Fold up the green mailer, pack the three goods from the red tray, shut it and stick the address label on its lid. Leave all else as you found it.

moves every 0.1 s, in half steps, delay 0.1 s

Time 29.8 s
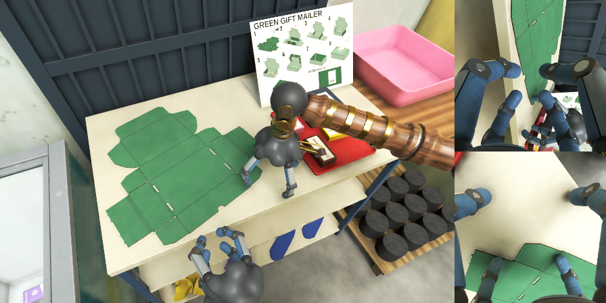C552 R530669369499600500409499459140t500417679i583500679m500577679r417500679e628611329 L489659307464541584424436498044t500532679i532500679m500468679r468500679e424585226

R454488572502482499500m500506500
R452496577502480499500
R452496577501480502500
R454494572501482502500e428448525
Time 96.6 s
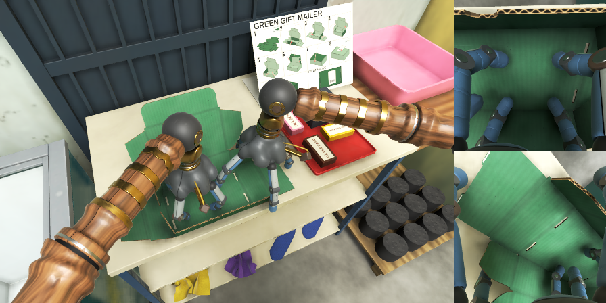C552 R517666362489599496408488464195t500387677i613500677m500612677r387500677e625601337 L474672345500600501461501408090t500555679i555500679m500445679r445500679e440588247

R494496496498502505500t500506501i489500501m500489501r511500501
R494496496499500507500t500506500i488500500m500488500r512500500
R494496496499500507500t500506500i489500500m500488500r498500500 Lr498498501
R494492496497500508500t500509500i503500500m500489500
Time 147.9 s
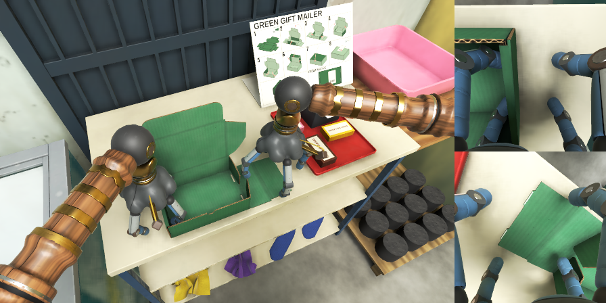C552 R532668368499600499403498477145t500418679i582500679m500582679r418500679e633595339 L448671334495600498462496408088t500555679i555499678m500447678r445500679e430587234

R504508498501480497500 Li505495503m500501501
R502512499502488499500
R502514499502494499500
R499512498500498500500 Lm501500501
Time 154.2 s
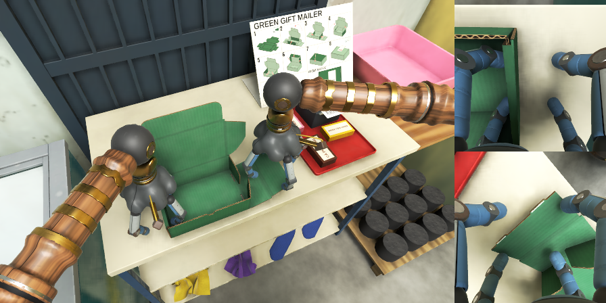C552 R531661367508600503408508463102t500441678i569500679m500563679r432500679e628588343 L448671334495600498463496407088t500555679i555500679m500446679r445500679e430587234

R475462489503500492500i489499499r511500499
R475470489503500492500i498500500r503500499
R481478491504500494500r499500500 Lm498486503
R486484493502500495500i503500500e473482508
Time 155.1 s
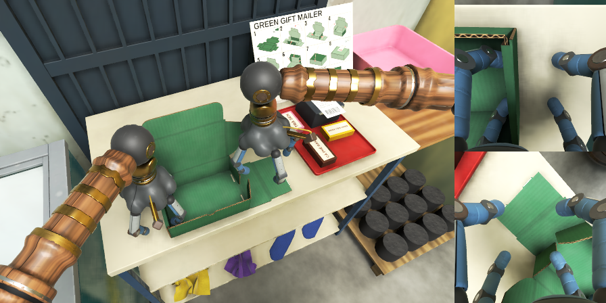C552 R524652364515599506408516463104t500438679i562500679m500562679r439500679e617581347 L448671334495600498463496407090t500555679i555500679m500445679r445500679e430587234

hold
hold
Lm498488503
Li508505503
Lm498489503
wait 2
R500500500t500496500i504500500m500504500r496500500
Rt500491500i510500500m500509500r490500500 Lm498490503
R500498500t500486500i515500500m500514500r485500500
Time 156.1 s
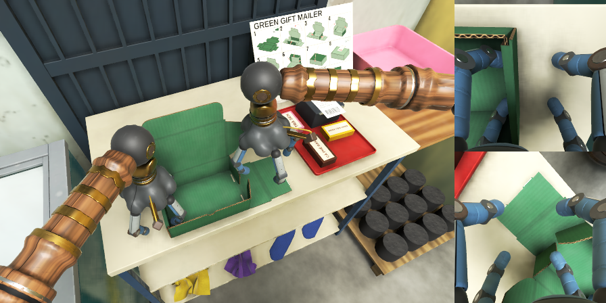C552 R524652364515599506408516463107t500436679i563500679m500563679r437500679e617581347 L448671334495600498463497407091t500555679i555500679m500444679r445500679e430587234

Rt500486500i515500500m500515500r485500500
R501496497t500490500
hold
R500498500 Lm498491502
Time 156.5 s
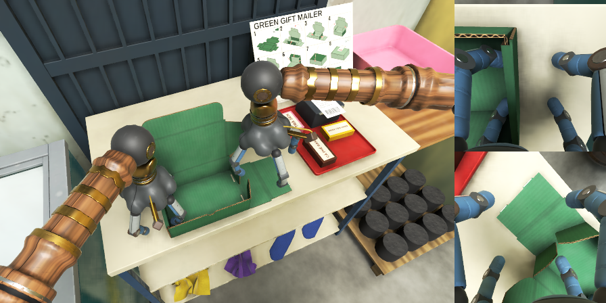C552 R524651364515599506408516463136t500422679i578500679m500578679r422500679e617581347 L448671334495600498463497407091t500555679i555500679m500444679r445500679e430587234

R498498501 Li508504502
hold
hold
hold
R517500503495500518500t500506500i495500500m500495500r505500500
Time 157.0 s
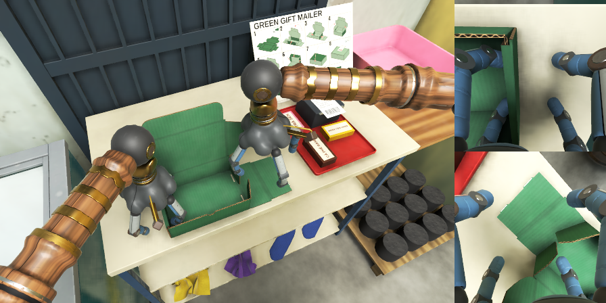C552 R524651364515599506408516463139t500420679i579500679m500579679r421500679e617581347 L448671334495600498463497407091t500555679i555500679m500444679r445500679e430587234

R530502508491500537500t500512500i489500500m500490500r511500500 Lm498492502
R539502513490500544500t500512500i488500500m500489500r512500500
R536506512491498542500t500511500i488500500m500489500r512500500 Li507503503
R522516505494498538500t500511500i488500500m500488500r512500500
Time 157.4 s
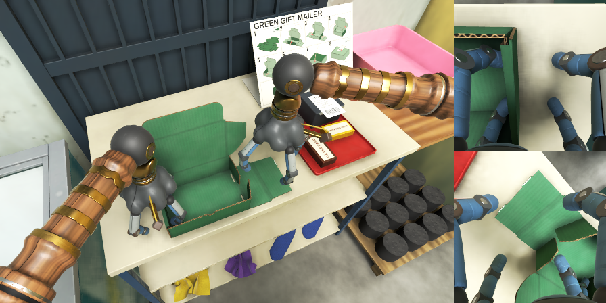C552 R529651366493600501407494463122t500430679i571500679m500572679r429500679e635588343 L448671334495600498463497407091t500555679i555500679m500444679r445500679e430587234

R510528498497498532500t500512500i488500500m500488500r512500500e565552450
R504536494500496529500t500502500i499500500m500498500r501500500
R505536496500496529500t500509498i486500497m500486497r514500497 Lm499493503
R506536495500498529500t500503500i497500500m500497500r503500500
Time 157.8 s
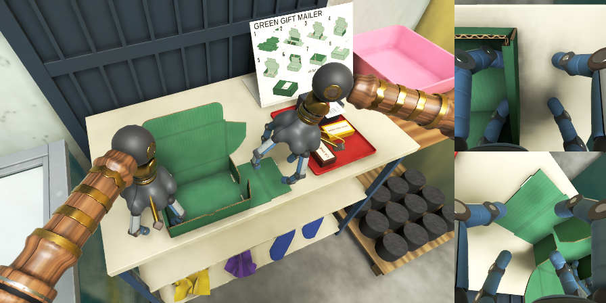C552 R532657366468595498413470461098t500442679i559500679m500560679r441500679e651600331 L448671334495600498463496407091t500555679i554500679m499444679r445500679e430587234

R505532496500498529500t500507498i491500498m500491498r509500498
R494516492502498523500t500517495i477500493m500477493r523500493 Lm499493502
R485500487505498515500t500499501i501500501m500500501r499500501
R481494487505498511500t500495502r494500502
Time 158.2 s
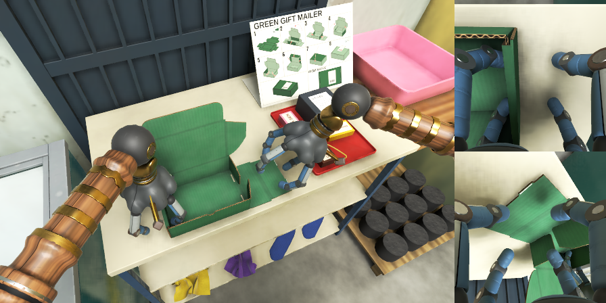C552 R532663366451587497421454459086t500447678i553500678m500553678r448500678e659611319 L448671334495600498463497407090t500555679i555501679m499445679r445500679e430587234

R482492489505500511500 Lm500493502
R482474489506500508500 Li508502503m500494502
R479456488508500503500
R472446487505500502500e488482526
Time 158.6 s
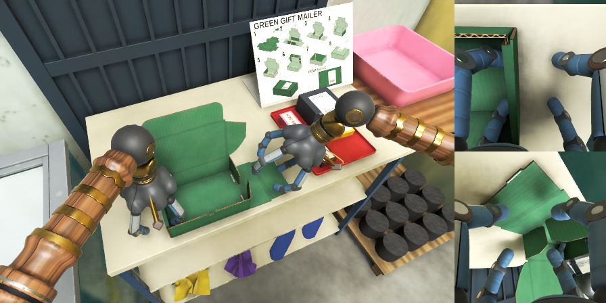C552 R528661363443582500426449457088t500446679i554500679m500553679r447500679e659615315 L448671334495600498463497407090t500555679i555501679m500444679r445500679e430587234

R461444483 Li508502503
R453446480
R448450478
R443456476
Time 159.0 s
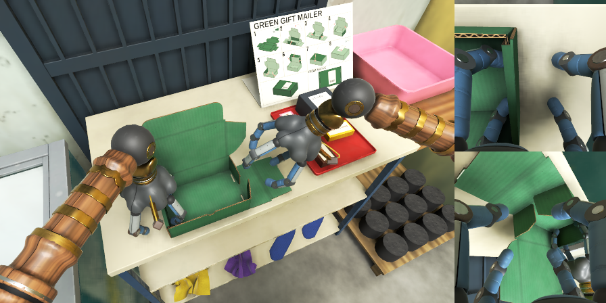C552 R519647360442582502426449455089t500445679i554500679m500554679r446500679e655611321 L448671334495600498463496407090t500555679i555501679m500444679r445500679e430587234

R440464475 Li508501503m500495502
R437474474 Li508501502
R440482475
R445488477e455488521
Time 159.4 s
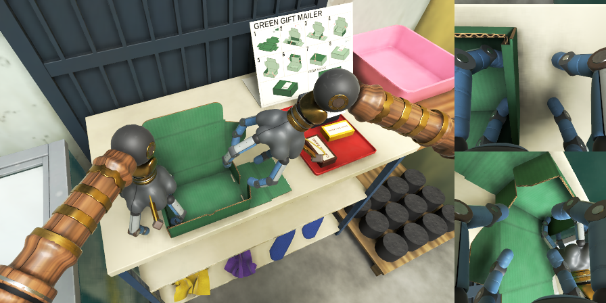C552 R506639354442582502426449455089t500445679i554500679m500554679r446500679e644608328 L448671334495600498463496407091t500555679i555501679m500444679r445500679e430587234

R454494482
R474498488 Lm499495501
hold
Lm499496501
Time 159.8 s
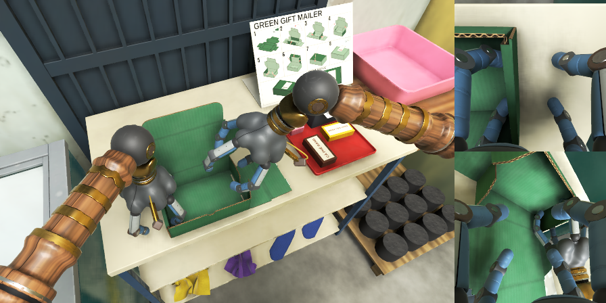C552 R497638351443582502426449455089t500445679i554500679m500554679r446500679e637606331 L448671334495600498463497407091t500555679i555500679m500444679r445500679e430587234

hold
Li508501503
hold
Lm500497502
hold
R504500500501500497500t500497500i503500500m500503500r497500500 Li507501503
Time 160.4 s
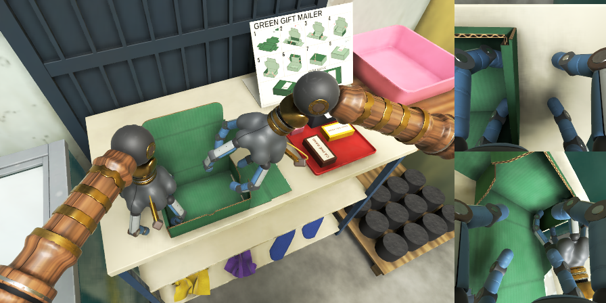C552 R497638351442582502427449455089t500445679i554500679m500554679r446500679e637606331 L448671334495600498463496407091t500555679i555500678m500444678r445500679e430587234

R533496509502506481500t500493500i507500500m500507500r493500500 Lm500498502
R564496519502516466500r493500500
R569512525492532464500 Li507500503
R559534528481548469500
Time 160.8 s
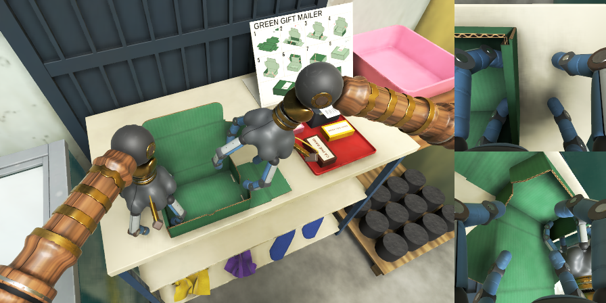C552 R507638354456590507416462462101t500439679i560500679m500560679r440500679e637602334 L448671334495600498463496407091t500555679i555500679m500444679r445500679e430587234

R553544528477556473500
R548546528477558473500e481502502 Lm500498502
R548546526477558475500e478502504
R545546525479556474500e476506500 Lm500499502
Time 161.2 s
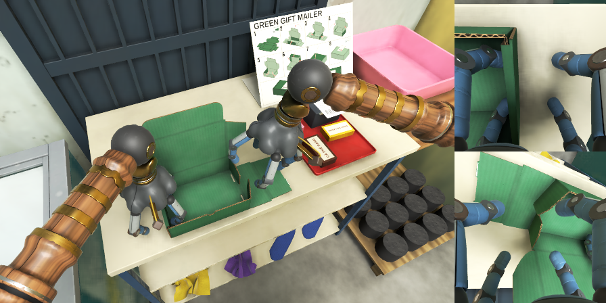C552 R519648360477597504403477507103t500439679i561500679m500561679r439500679e635602335 L448671334495600498462496407091t500555679i555500679m500444679r445500679e430587234

R534552522485546476500e471506500
R519554513492532477500
R503554503500518480500
R488550499503506483500 Li507499503
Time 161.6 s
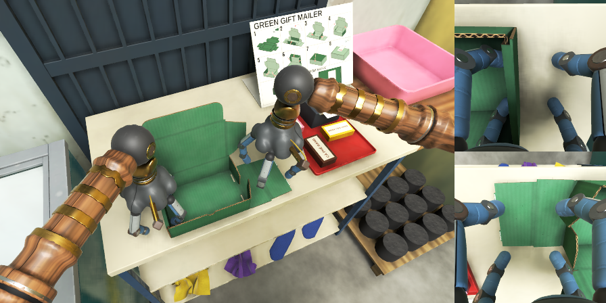C552 R526658364493600498407494537103t500439679i561500679m500561679r439500679e630603334 L448671334495600498462497407090t500555679i555501679m500445679r445500679e430587234

R473534490504500489500
R459516484
R454508482 Lm500499501
R454506482i501501500e459492506
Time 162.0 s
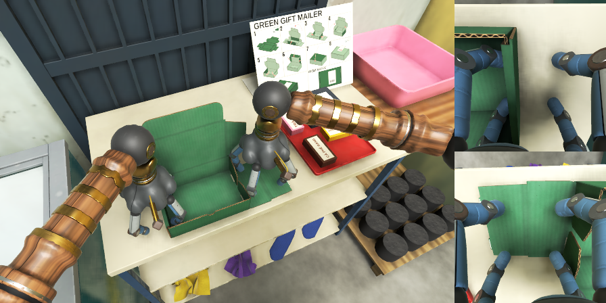C552 R521666362501600500408501540103t500439679i561499679m499561679r439500679e621604335 L448671334495600498462497407090t500555679i555501679m500445679r445500679e430587234

R453504480m501501500
R454502482i503502500
R469500490m501502499 Li507498503
R488500499i503500500m501503499
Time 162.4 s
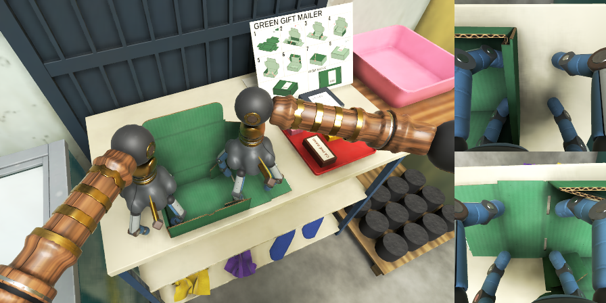C552 R511667358501600500408501540102t500439679i561501679m500560679r439500679e612603335 L448671334495600498462496407090t500555679i555500679m500445679r445500679e430587234

hold
Li507499502m500500501
R503498497
R504498494 Lm501501501
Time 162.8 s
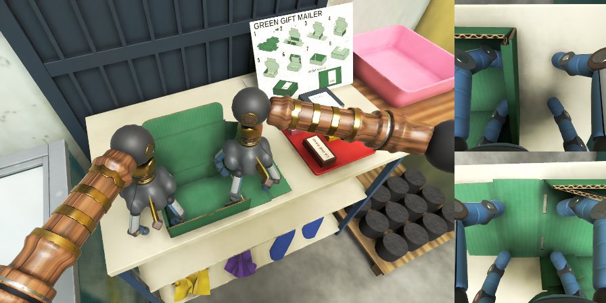C552 R510667359500600500408500540104t500439679i562501679m501562678r439500679e611603335 L448671334495600498462496407091t500555679i555500679m500444679r445500679e430587234

R502500495i501499500m499501501
R506500499
R538504515497500508500 Lm500501501
R574506532493500514500m499500500
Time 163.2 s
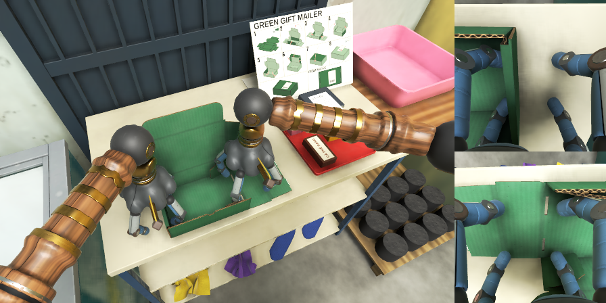C552 R512667358500600500408500539105t500439679i562501679m501563679r439500679e612603335 L448671334495600498462497407091t500555679i556500679m500444679r445500679e430587234

R595506539493500514500e597518481
R589502536496500511500i500499500m499499500e583510484 Lm500502501
R551502520i499500500m500499500 Li506498503
R515502504
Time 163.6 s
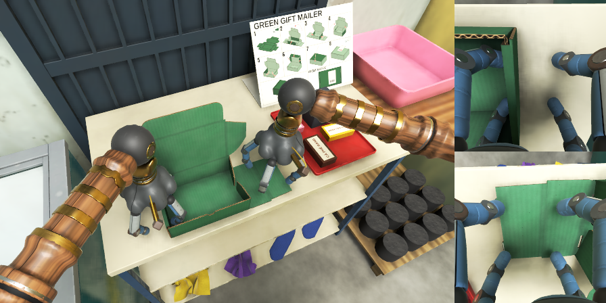C552 R529668366490599497409493540105t500439679i563500679m500563679r439500679e632607331 L448671334495600498462497407090t500555679i555500679m500445679r445500679e430587234

R497500499
hold
hold
Li506498502m501502500
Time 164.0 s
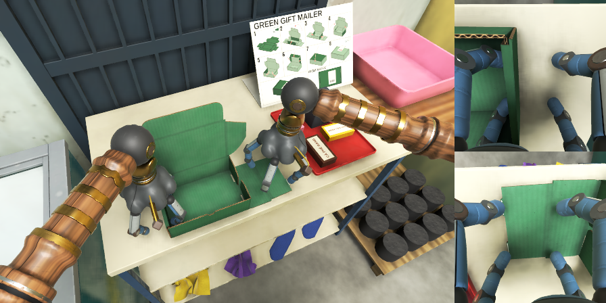C552 R530668366490599496409493540104t500439679i562500679m500562679r439500679e634608330 L448671334495600498462497407090t500555679i555500679m500445679r445500679e430587234

R499498498500496500500t500497500i502500500m500502500r497500500
R502496499501480497500t500491500i508500500m500508500r491500500
R503496501505462496500t500486500i514500500m500513500r486500500
R504496500505456496500t500483500i517500500m500517500r483500500 Lm501503501
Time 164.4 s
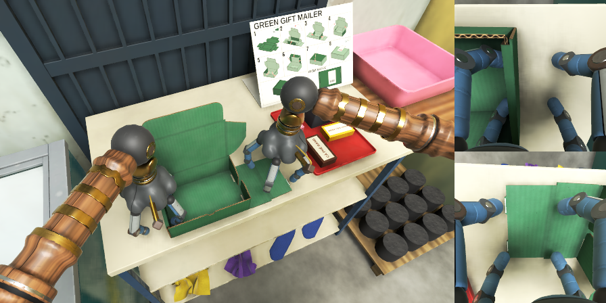C552 R531668367492600496405493529113t500433679i566500679m500566679r434500679e634607331 L448671334495600498462496407091t500555679i555500679m500444679r445500679e430587234

R504494500505454496500t500487500i515500500m500514500r486500500 Li506497503
R505496502505454496500t500492500i509500500r491500500e495470522
R504496500504456494500
R504500500504456494500
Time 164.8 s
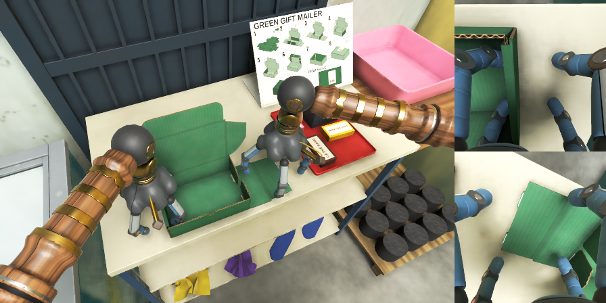C552 R532667367496600498400496498143t500418679i581500679m500581679r419500679e634601335 L448671334495600498462496407090t500555679i555500679m500445679r445500679e430587234

R503504501503456497500
R502508499503466497500 Lm501504501
R502512499503480497500
R500516500502492499500
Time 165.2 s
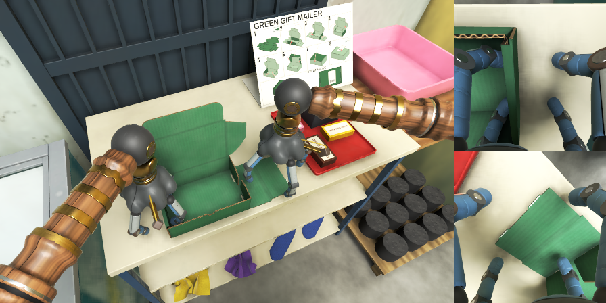C552 R533668367500600500406500467145t500417679i582500679m500582679r418500679e633597338 L448671334495600498462496407090t500555679i555500679m500445679r445500679e430587234

R500516500500498500500
R499516498
R499514498 Lm502504500
Li506496502
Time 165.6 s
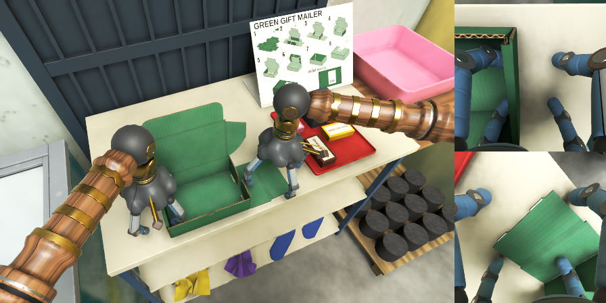C552 R533671367500600500407500463144t500417679i582500679m500581679r418500679e633598338 L448671334495600498462497407090t500555679i555500679m500445679r445500679e430587234

Rm500502500
R499508498
hold
Rt500504500i498500500m500497501r503500500
Rt500510500i492500500m500491501r508500500
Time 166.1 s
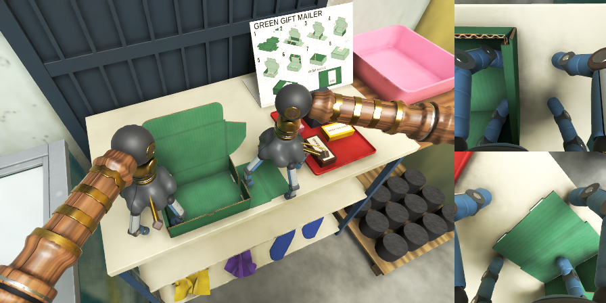C552 R533672367499600499407498463145t500417679i582500679m500582678r418500679e634598337 L448671334495600498462496407090t500555679i555500679m500445679r445500679e430587234

Rt500512500i489500500m500487501r512500500 Lm502505500
Ri488500500m500487501r512500500
Rt500505500i488500500m500487501r512500500
Rt500505500i489500500r511500500
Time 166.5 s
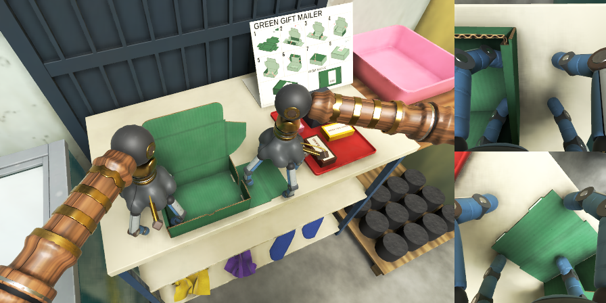C552 R533672367498600499407498463132t500427679i575500679m500580678r426500679e634598337 L448671334495600498462497407091t500555679i555500679m500444679r445500679e430587234

Ri495500500m500488500r505500500
Rt500505500i499500500m500488500r501500500
Rt500505500m500488500r500500499
Rt500501500m500499500r501500500
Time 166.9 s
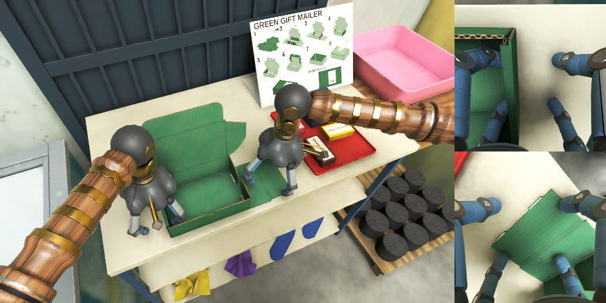C552 R533672367498600499407498463120t500434679i568500679m500573679r431500679e633598337 L448671334495600498462496407089t500555679i555500679m501446679r445500679e430587234

Rt500502499i494500499m500495500r506500499
Rt500505499i489500499m500490500r511500499 Li505497503m501504501
Rt500507498i486500498m500486499r514499498
Rt500506499 Lm500503501
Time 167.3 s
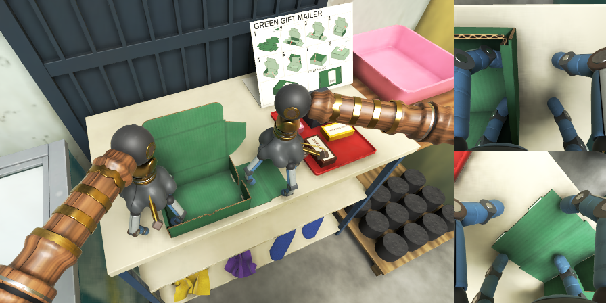C552 R533672367498600499407498463114t500439678i568500679m500573678r431500679e633598337 L448671334495600498462496407089t500555679i555500679m500446679r445500679e430587234

hold
Rt500501500i486499498
hold
Lm501502500
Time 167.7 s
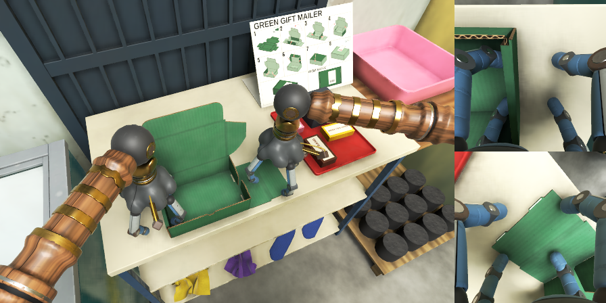C552 R533672367499600500407499463099t500443677i568501679m500562677r430501679e633598337 L448671334495600498462496407089t500555679i555500679m500446679r445500679e430587234

hold
Li506497502
Lm501501500
Li506498502
Lm500501501
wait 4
Li506498503m500500501
hold
hold
R502494499e493488510
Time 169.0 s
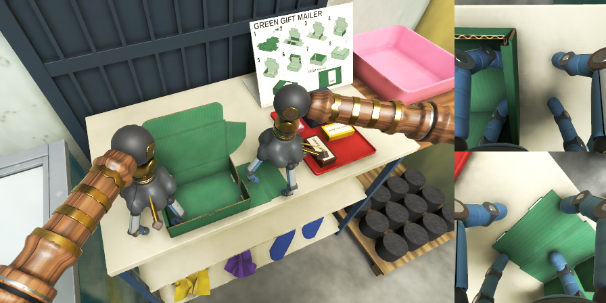C552 R533672367499600500407499463099t500443677i568501679m500562677r430501679e633598337 L448671334495600498462496407089t500555679i555500679m500446678r445500679e430587234

R500480500502500495500
R497464497503500492500 Lm500500502
R493458494505500491500 Li506498503m500499502
R489456494505500491500
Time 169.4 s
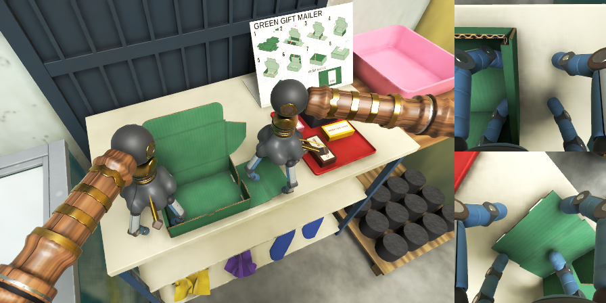C552 R533668367502600501407502463097t500443677i568501679m500560677r430501679e632595340 L448671334495600498462496407089t500555679i555500679m500446678r445500679e430587234

R484456494502500490500
R481458493502500490500
R478460490505500491500 Lm500498501
R477464489503500492500
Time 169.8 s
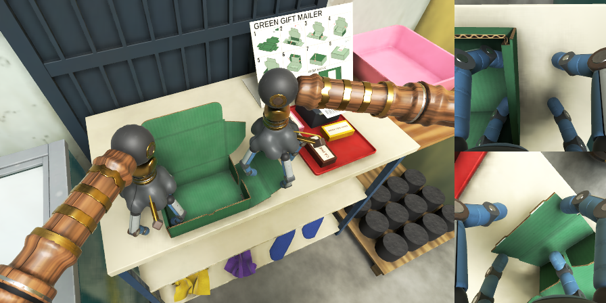C552 R530659366509600503408510463097t500443677i568501679m500560677r431501679e625590343 L448671334495600498462496407089t500555679i555500679m500446679r445500679e430587234

R478468490503500492500e462474513
R481476491502500495500e469468514 Lm500497502
R486484493501500497500e477470513
Re485476511 Li506499503
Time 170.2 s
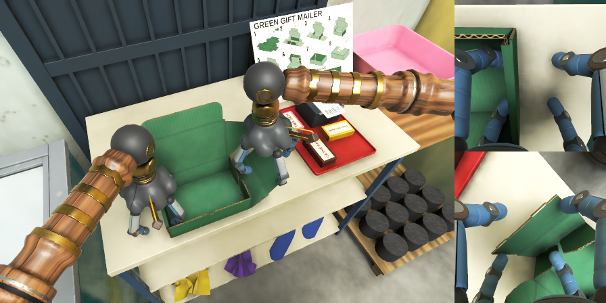C552 R525652364514599506408515464097t500443677i568500679m500560677r431500679e618584346 L448671334495600498462496407089t500555679i555500679m500446679r445500679e430587234

Re493480508
R500498500500500500500e492486506
Lm499497501
Lm499496501
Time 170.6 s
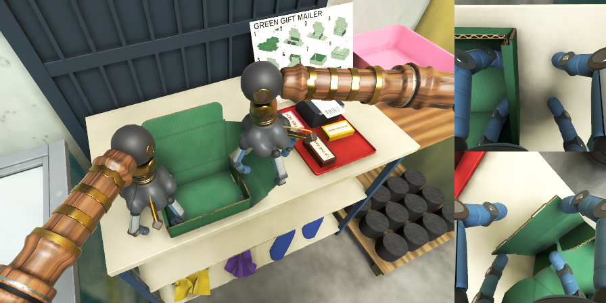C552 R524651364515599506408516464097t500443677i568500679m500560677r431500679e617580348 L448671334495600498462496407089t500555679i555500679m500446679r445500679e430587234

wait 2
Rt500498501i489500499m500502501r512500499
R500496500t500490501i498500499m500509501r503500500
Rt500481501i508500500m500517501r493500500
R499496498t500480501i512499500m500518501r489499500
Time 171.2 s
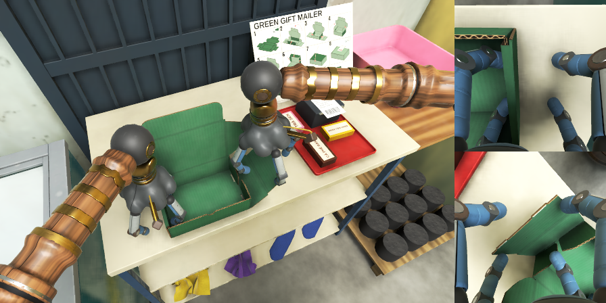C552 R524651364515599506408516464102t500440678i568501679m500562678r431501679e617580348 L448671334496600497462496407089t500555679i555499679m500446679r445500679e430587234

R499496498 Lm500496502
Ri507500500 Li506500502
Rr498500500
R500498500
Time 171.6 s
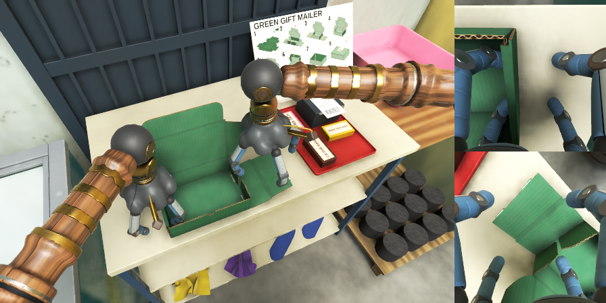C552 R524650364515599506408516464139t500421679i579500679m500579679r421500679e617579348 L448671334495600498462496407089t500555679i555499679m500446679r445500679e430587234

Lm499495502
Li506500503
hold
hold
R515500504493500519500t500506500i495500500m500495500r506500500
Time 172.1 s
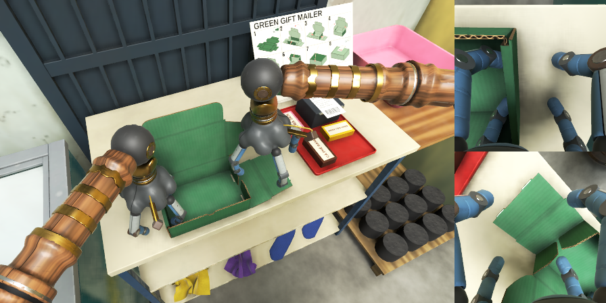C552 R524650364515599506408516464139t500421679i580500679m500579679r421500679e617579348 L448671334495600498462496407089t500555679i555500679m500446679r445500679e430587234

R531500510487500539500t500512500i489500500m500490500r511500500 Lm499494502
R541500512487498548500t500512500i488500500m500489500r512500500 Li506501503
R536502512487498548500t500511500i488500500m500489500r512500500
R524514509488500541500t500511500i488500500m500488500r512500500e585556450
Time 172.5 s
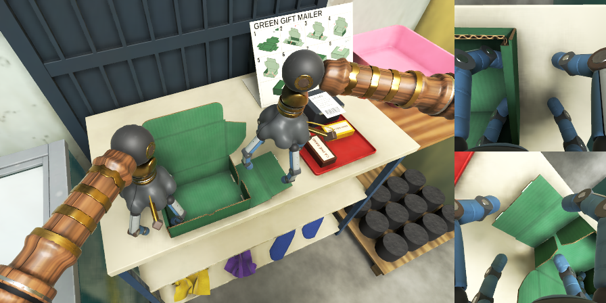C552 R530650366487599498408488462119t500432679i570500679m500570679r431500679e636587343 L448671334495600498462496407089t500555679i554500679m500446679r445500679e430587234

R511530504487500535500t500512500i488500500m500488500r512500500
R504536500488498532500t500501500i499500500m500498500r501500500
R506536499488498532500t500509498i486500497m500486497r514500497 Li508501503
R506536499490500531500t500503500i497500500m500497500r502500500 Lm500493503
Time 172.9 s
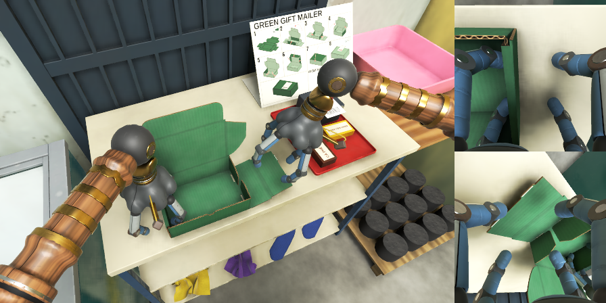C552 R532656367462592488416460464100t500441679i560500679m500560679r440500679e651600331 L448671334495600498462496407089t500555679i554500679m500446679r445500679e430587234

R504532500491500528500t500507499i491500499m500491499r508500499
R496520495496500520500t500517495i477500493m500476493r523500493
R487508491502500510500t500499500i501500500m500500501r499500500
R483504488507500506500i506500502r495500502 Li508501502
